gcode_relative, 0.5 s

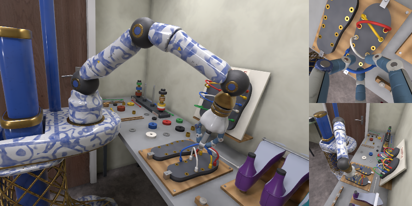R 395 -393 145, 5 31 -95, 0 -95 -31, 21, tips 0 -19 147, 16 9 146, -16 9 146. Base. Camera -55 -769 451, 50 82 -29, 86 -49 9

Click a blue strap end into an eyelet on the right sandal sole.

G91 G1 X-17.4 Y7.9 Z-9.4 A-0.6 B-18.6 C22.4 S20.9
